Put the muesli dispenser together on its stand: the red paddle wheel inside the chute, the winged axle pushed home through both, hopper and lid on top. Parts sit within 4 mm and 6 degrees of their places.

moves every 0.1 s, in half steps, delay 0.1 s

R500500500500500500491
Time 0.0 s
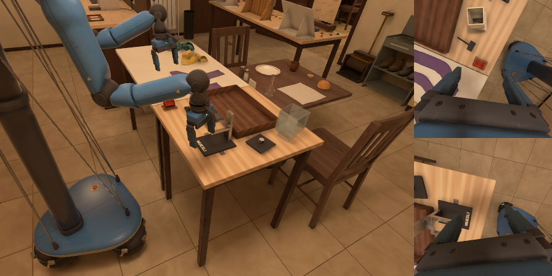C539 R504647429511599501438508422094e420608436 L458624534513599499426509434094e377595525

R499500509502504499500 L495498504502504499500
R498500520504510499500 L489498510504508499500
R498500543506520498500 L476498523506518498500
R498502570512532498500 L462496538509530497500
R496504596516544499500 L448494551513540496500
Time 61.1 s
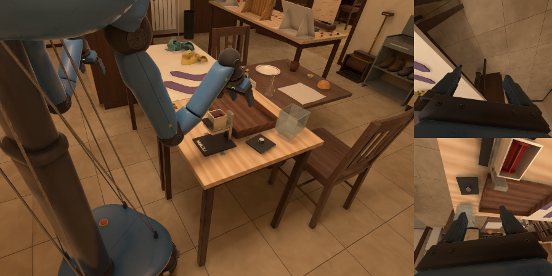C539 R544630473537587533424507565072e476635420 L359646554501591542400500502094e357638463

hold
hold
hold
hold
hold
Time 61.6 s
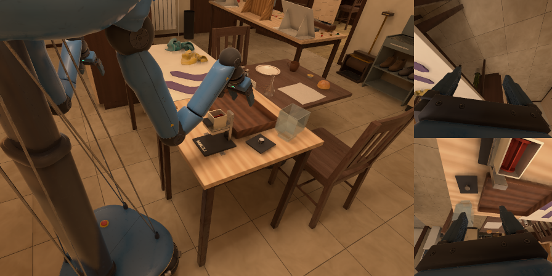C539 R544630474537587534424507564072e477635420 L358647554501591542400500501094e358638462

R511500503
R523502511500502500500
R542504524503504501500
R564504533503504501500
R586506543503506501500
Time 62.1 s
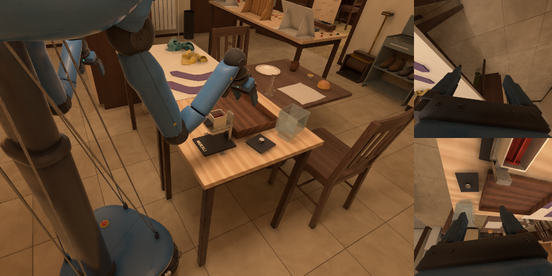C539 R550631477537587534424506565072e480633422 L359647553500591542400500501094e358638462

R601508550503506501500
R606508553504506501500
R607506555504508501500
R607506555504508499500
R606508553504508499500
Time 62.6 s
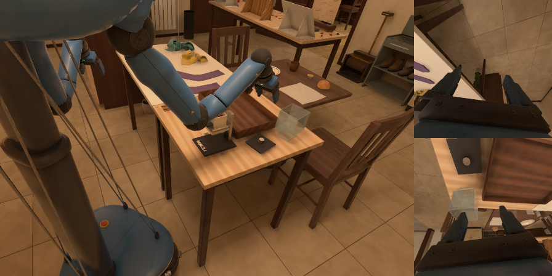C539 R577633491537587534428503570072e498623433 L359647553500591542400500502094e358638462

R606512551504508501500
R599520549504506501500
R573534537504504499500
R546542523502504499500
R523536511
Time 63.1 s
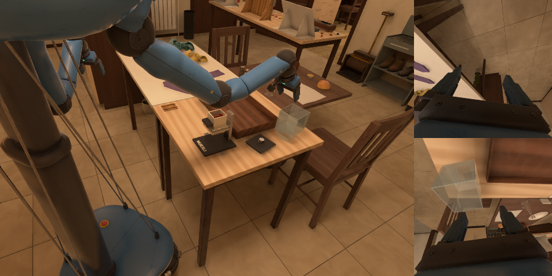C539 R603639504538586534433500574072e515605443 L359647553500591542400500502094e358638462

R506526504
R498514501501500497500
hold
R500500500
hold
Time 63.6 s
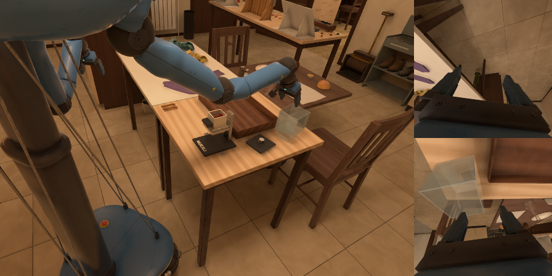C539 R606645506538586534433500575072e516603443 L359647553500591542400500501094e358638462

R500502500500500500470
R500508500
R500518500
R499534498
R500548500
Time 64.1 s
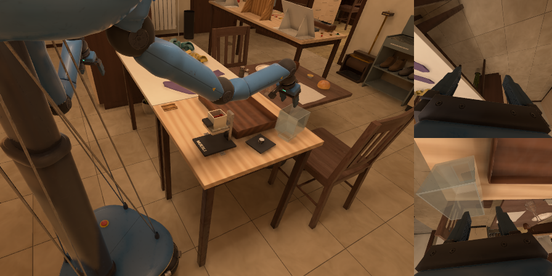C539 R606648506539586534433500575049e516603443 L359647553500591542400500501094e358638462

R500552500
R500546500
R500534500
R500520500
R500508500
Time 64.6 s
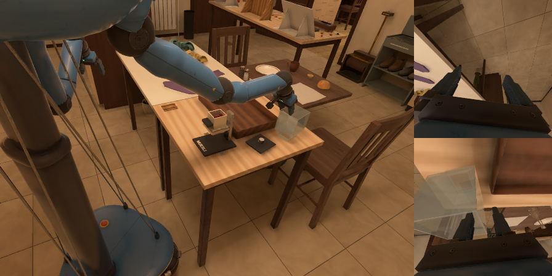C539 R606660506538586534433500575042e516603443 L359647553500591542400500501094e358638462

R499502498
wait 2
R500500500500500500460
R500500500500500500460
R500498500500500500460
hold
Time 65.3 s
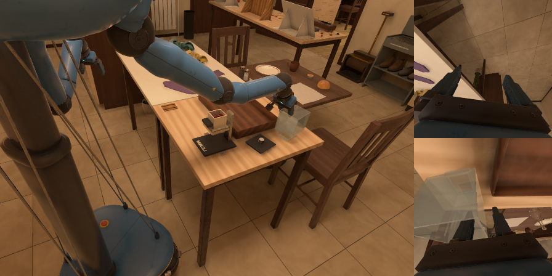C539 R606662506539586534433500575042e516603443 L359647553500591542400500501094e358638462

hold
R500500500500500500472
hold
hold
hold
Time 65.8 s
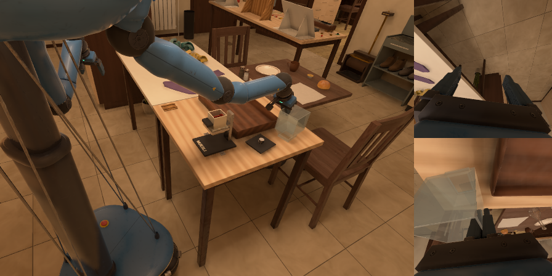C539 R606661506539586534433500575007e516603443 L359647553500591542400500501094e358638462

hold
R500496500 L500496500
R500486500e500486500 L500486500e500486500
R500470500e500470500 L500472500e499472498
R499456498e500460500 L499460498e500462500
R497448499e500460500 L497452499e499458504
R497446499e500460500 L497450499e500458506
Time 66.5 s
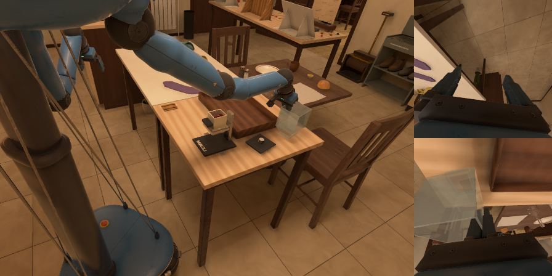C539 R606656506538586534433500575007e516598443 L359641553500591542400500501094e358632462

R500452500e500460500 L500456500e501460502
R500458500e500460500 L500460500e500460500
R500456500e500460500 L500458500e500460500
R499458498e500460500 L499458498e500460500
R499460498e500460500 L499462498e499460498
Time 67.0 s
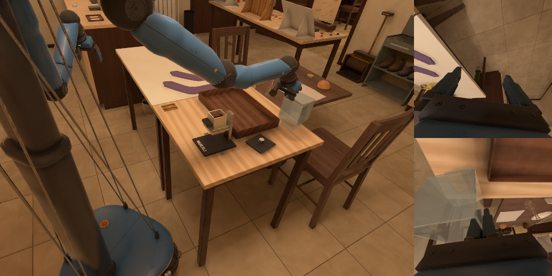C539 R606643506538586534433500575007e516587443 L359628553500591542400500501094e358621463

R499460498e500458500 L497462499e499460498
R498456501e500458500 L498458501e500458500
R498454501e500458500 L500458500e500458500
R500462500e501458502 L500464500e501460496
R499476498e503462501 L500476500e499466492
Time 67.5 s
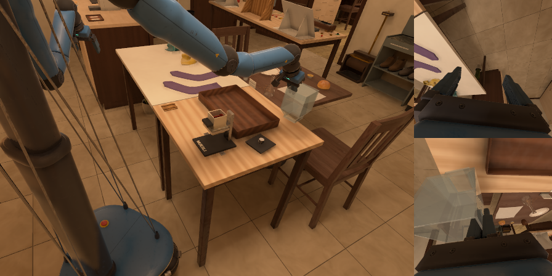C539 R606631506538586535433500575007e516575443 L359617553500591542400500501094e358609463

R499488498
hold
hold
L498496501
hold
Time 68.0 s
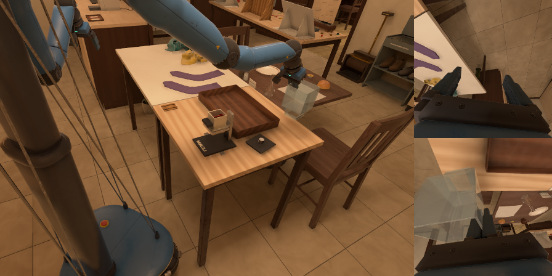C539 R606629506538586535433500575007e516570443 L359614553500591542400500501094e358605462

R497496499
R489494497
R475492496498502501500
R454486490500504500500
R432480485499504498500
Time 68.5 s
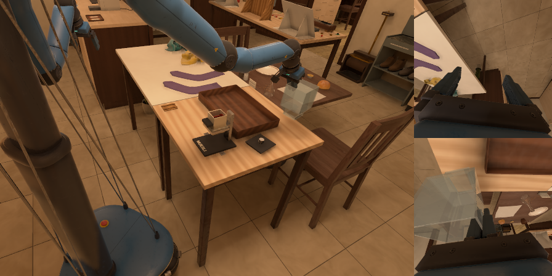C539 R604628506538586534434500575007e514573442 L359614553500591542400500501094e358605462

R409476480499506498500
R396472478500508500500
R387472477498508501500
R386472475498508501500
R386472475500508500500
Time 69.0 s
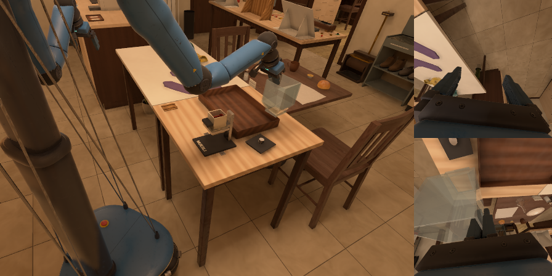C539 R579621500541586531439501579007e494592434 L359614553500591542400500501094e358605462

R387472477500508500500
R387472477500508500500
R384472475500508500500
R384472475498508501500
R387474477498508501500
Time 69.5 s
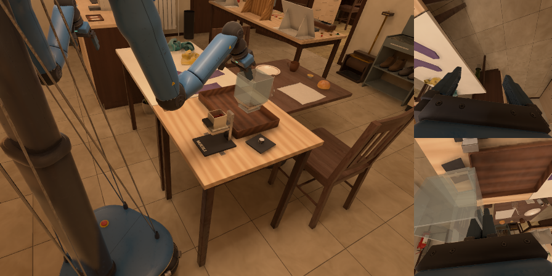C539 R547613493544586528446500584007e474601425 L359614553500591542400500501094e358605462

R391480477500508500500
R403492480500508500500
R427512484500506500500
R454528490
R479532494
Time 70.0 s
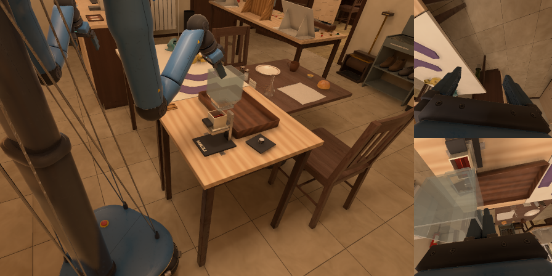C539 R520610487546585525452500588007e461605414 L359614553500591542400500501094e358605462

R493528498
hold
R500504500
hold
hold
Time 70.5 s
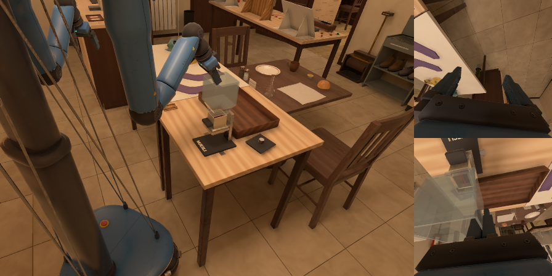C539 R517616486546586525452500588007e458605410 L359614553500591542400500501094e358605462

hold
hold
R500496500
hold
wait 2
R499502498498502501500
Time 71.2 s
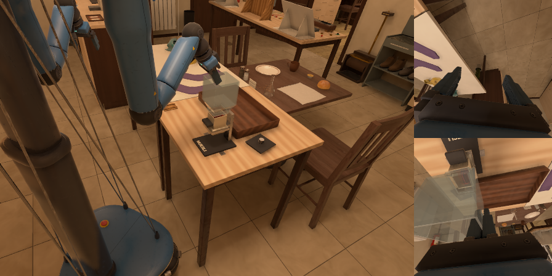C539 R517616486546586525452500588007e458605410 L359614553500591542400500501094e358605462

R499508498
R499510498
R499512498
R499514498
R500514500
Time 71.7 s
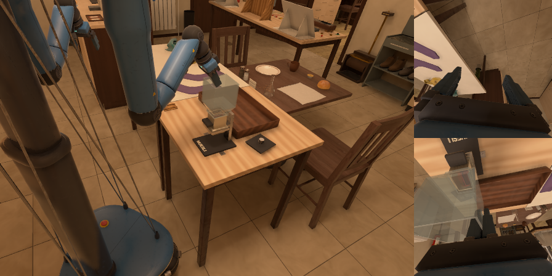C539 R517619486545586524453501588007e458605409 L359614553500591542400500501094e358605462

R500512500
R497510499
R497506499
hold
hold
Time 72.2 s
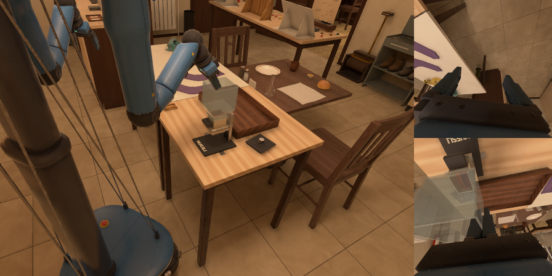C539 R517622486546586524453501588007e457605408 L359614553500591542400500501094e358605462

R500500500500500500540
R500500500500500500540
R500500500500500500540
R500500500500500500537
hold
hold
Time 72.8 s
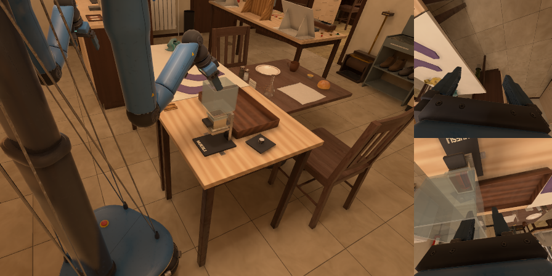C539 R517622486546586524453501588047e457605407 L359614553500591542400500501094e358605462

R499500498
hold
hold
hold
R500488500
R500470500
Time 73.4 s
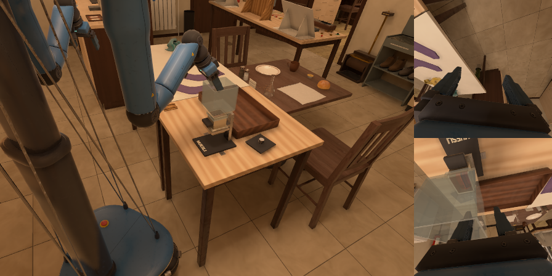C539 R517622486546586524453501588048e457605407 L359614553500591542400500501094e358605462

R501446502
R502428499
R512422498500498500500
R526430496498494501500
R550460492499490503500
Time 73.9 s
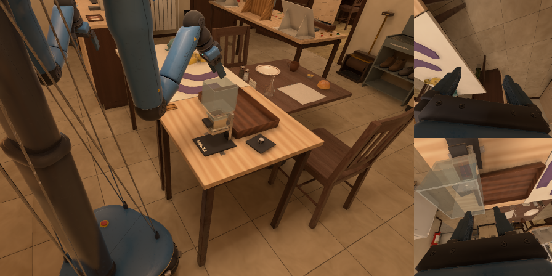C539 R519605486545586525452500587048e461605415 L359614553500591542400500501094e358605462

R576492487499484503500
R595520483498478501500
R607540479500476500500
R611550478502476499500
R607558479500476500500
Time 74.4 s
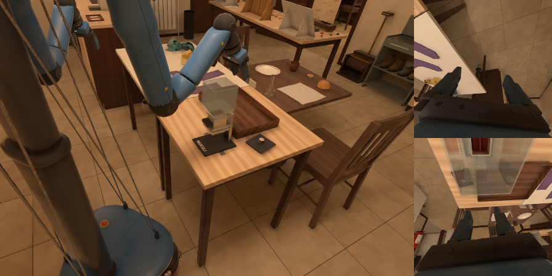C539 R543608482539587532436500577048e470603419 L359614553501591542400500502094e358605462

R599568482500476500500
R592580484502478499500
R578594487501484497500
R563604487501486497500
R547614490501488497500
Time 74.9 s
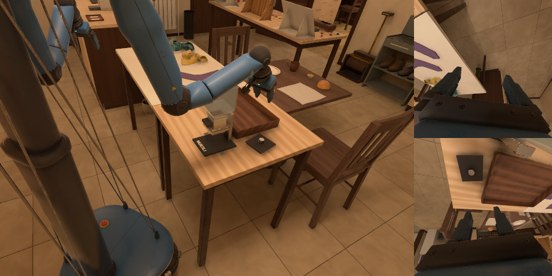C539 R568630478531587539422500563048e481601419 L359614553500591542400500502094e358605462

R532620494501492497500
R518622496
R509622497
R502608499
R498588501
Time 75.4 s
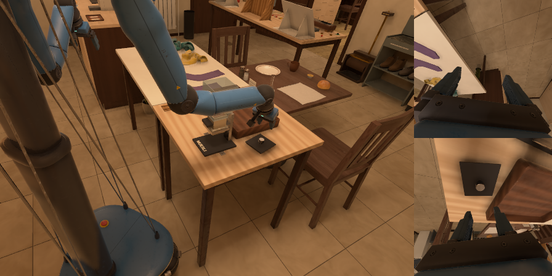C539 R575663476529586542419500558048e485599419 L359614553500591542400500502094e358605462

R496562501
R496538499500500500500
R497516499
hold
hold
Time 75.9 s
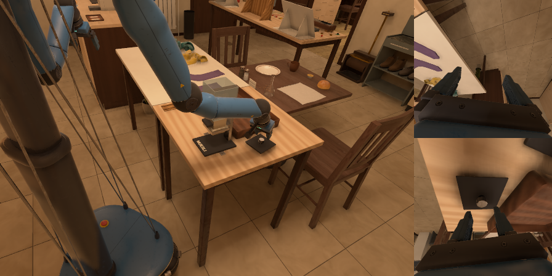C539 R575674476530586542419500558048e489598420 L359614553500591542400500501094e358605462

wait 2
R500502500
R498502501
hold
R500500500
hold
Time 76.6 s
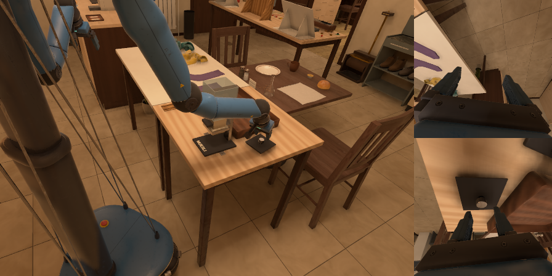C539 R575675476530586542419500558048e488598420 L359614553500591542400500501094e358605462

hold
R500506500
R500516500
R500528500500498500500
R500534500
R500528500
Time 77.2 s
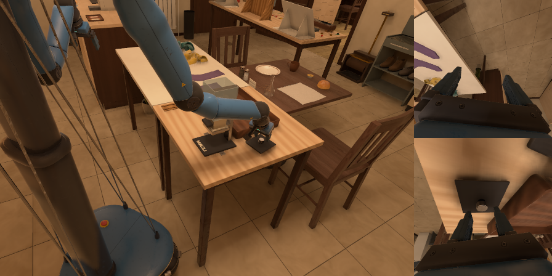C539 R575679476529586542418500558048e490597421 L359614553500591542400500501094e358605462

R500520500
R500510500
hold
hold
hold
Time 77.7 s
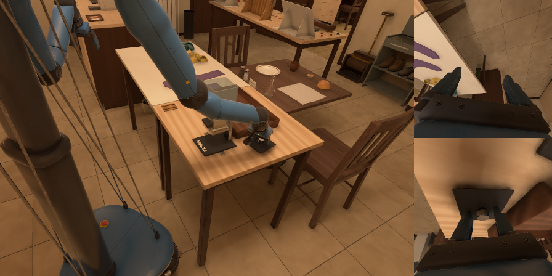C539 R575683476529586542418500558048e493595422 L359614553500591542400500501094e358605462

R500500500500500500460
R500500500500500500460
R500498500500500500460
R500498500500500500460
hold
hold
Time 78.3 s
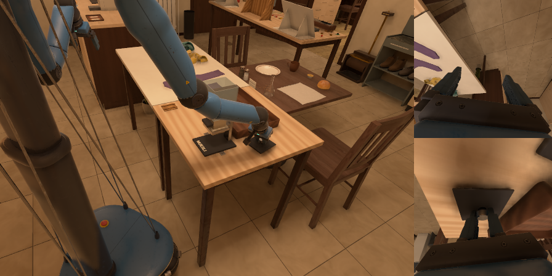C539 R575683476529586542418500558024e493595422 L359614553500591542400500501094e358605462

R500494500502500499500
R500482500
R498462494503500501500
R493438485
R483420468497504497500
R477412451491508492500
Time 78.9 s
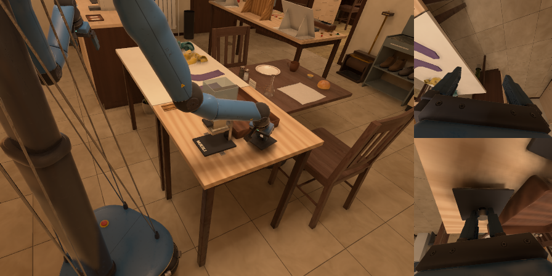C539 R574675475529585543418499558024e488598419 L359614554500591542400500501094e358605462

R474406448491510491500
R474394460492510490500
R478384478495510491500
R483380499498508494500
R487378519501506496500
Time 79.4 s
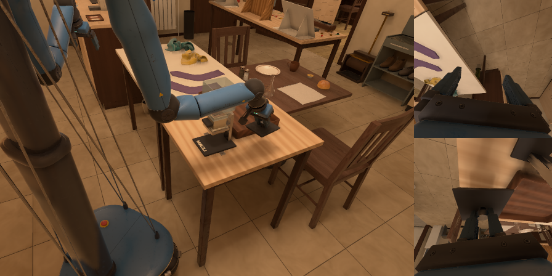C539 R568647464540585534424510565024e471604412 L359614553500591542400500501094e358605462

R490378533501506496500
R485380539503506497500
R475382540506504498500
R460390539504504501500
R439406533505504503500
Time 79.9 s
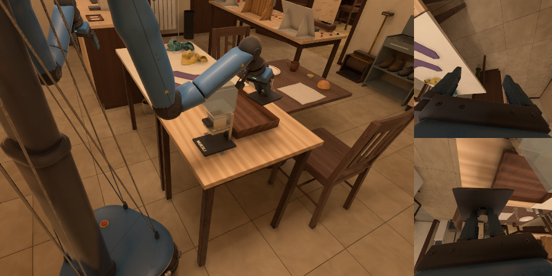C539 R563614471545583534428511569024e475603416 L359614553500591542400500501094e358605462

R417430522506504504500
R394460510504504507500
R382484499503502509500
R382500493501502510500
R394508493501502510500
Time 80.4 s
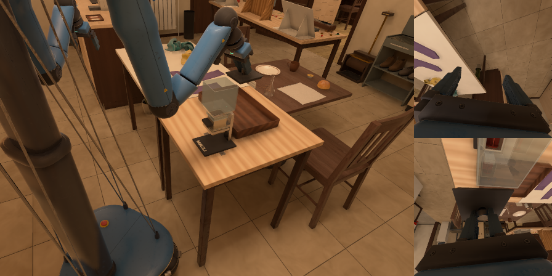C539 R538598475542584535431505572024e469604417 L359614554500591542400500501094e358605462

R420516495503500508500
R449522498502500506500
R477524499
R494520500
R500512500
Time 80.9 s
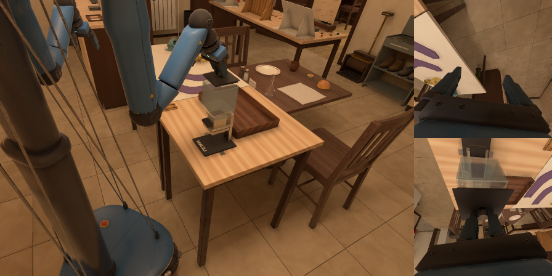C539 R519602474538585535432500573024e458605408 L359614553500591542400500501094e358605462

hold
hold
R501504502498500501500
R501510502
R501512502499500503500
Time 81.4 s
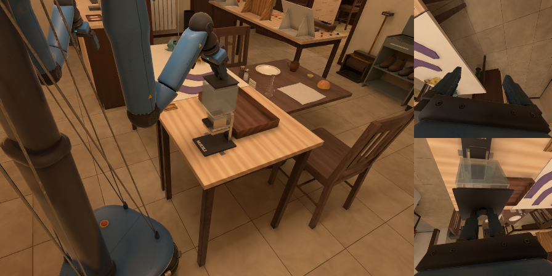C539 R519604474538586535432500573024e457605407 L359614553500591542400500501094e358605462

R500514500
R502516499500500500500
R500514500
R499508498
hold
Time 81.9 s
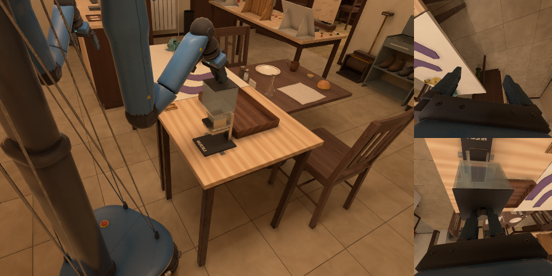C539 R520608474537586535432500573024e456605406 L359614553500591542400500501094e358605462

hold
R500504500
R500504500498500501527
hold
hold
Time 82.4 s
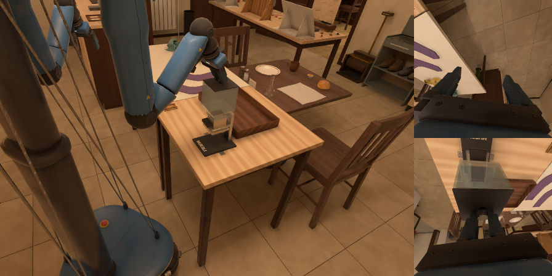C539 R520608474537586535432500573024e456605406 L359614553500591542400500501094e358605462

hold
hold
hold
hold
R499490498
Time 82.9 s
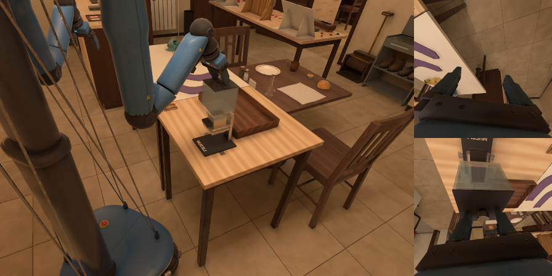C539 R520609474537586534432500573051e456605405 L359614553500591542400500501094e358605462

R499480498
R503468497
R510462492
R525466475
R544476454
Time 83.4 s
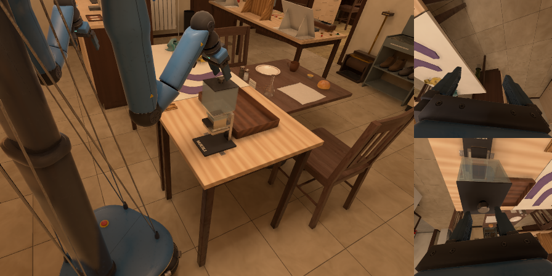C539 R520602473537586534432500573051e459605409 L359614553500591542400500501094e358605462

R557486437
R563492430
R557496437
R546498449
R531498466
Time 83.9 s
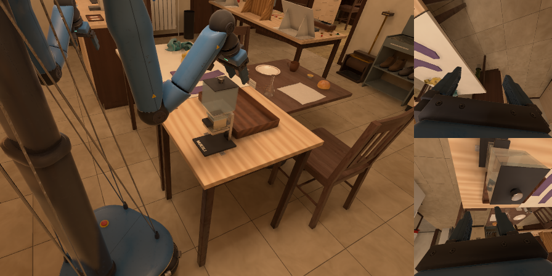C539 R535598457537586535431500573051e465605410 L359614553500591542400500502094e358605462

R517498482
R508498491
hold
hold
R500500500
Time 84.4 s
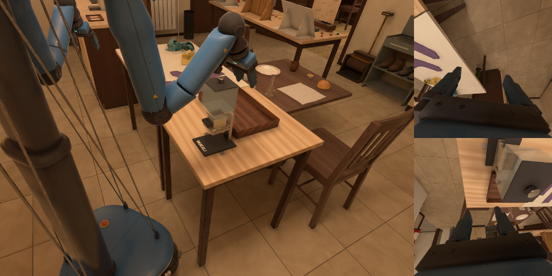C539 R540598452537586534432500573051e467604410 L359614553500591542400500501094e358605462

hold
hold
hold
hold
hold
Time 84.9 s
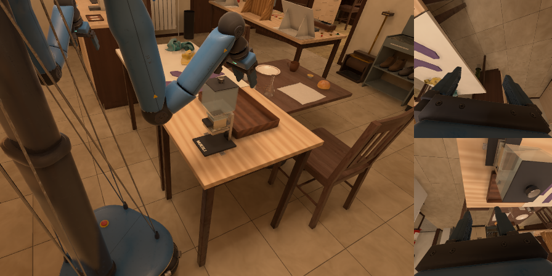C539 R540598452537586534432500573051e467605410 L359614553500591542400500501094e358605462

hold
hold
hold
hold
hold
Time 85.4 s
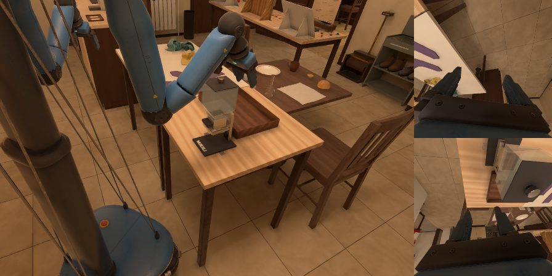C539 R540598452537586534432500573051e467605410 L359614553500591542400500501094e358605462

done
